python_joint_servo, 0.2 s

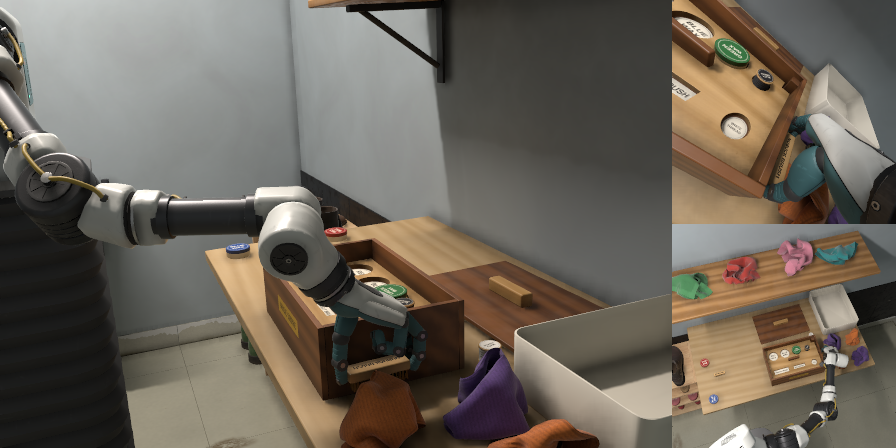R joints 23 48 58 60 -55 -29, 480 -609 53, 1 0 -100, 100 0 1, 83, tips 15 -1 124, 24 97 125, 6 97 125, -10 40 61, -21 39 56. Torso joints 378. Base. Camera 179 -1340 476, 32 91 -27, 94 -35 -6
arm.servo_j([0.407, 0.833, 1.006, 1.049, -0.963, -0.507])
arm.gripper.move(0.083)
arm.move_thumb(0.015, -0.001, 0.124)
arm.move_index(0.024, 0.097, 0.125)
arm.move_middle(0.006, 0.097, 0.125)
arm.move_ring(-0.010, 0.040, 0.061)
arm.move_little(-0.021, 0.039, 0.056)
torso.move(0.378)
base.move(0.000, 0.000, 0.000)

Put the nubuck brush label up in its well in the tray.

arm.servo_j([0.363, 0.906, 1.141, 1.071, -1.022, -0.399])
arm.gripper.move(0.068)
arm.move_thumb(0.016, 0.017, 0.125)
arm.move_index(0.023, 0.088, 0.126)
arm.move_middle(0.006, 0.089, 0.125)
arm.move_ring(-0.010, 0.040, 0.060)
arm.move_little(-0.021, 0.039, 0.054)
